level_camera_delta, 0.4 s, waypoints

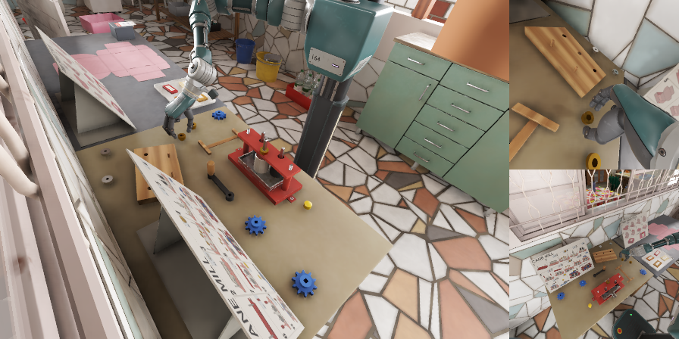R -207 557 720, 0 100 -1, -79 0 -61, 40, tips 15 19 125, 24 74 125, 7 74 126, -10 40 66, -21 39 60. Base. Camera 592, 8 71 70, 99 -11 0

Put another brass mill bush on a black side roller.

R500514499499500501485t500507500i500492500m500491500r500500500l500500500 B500500500
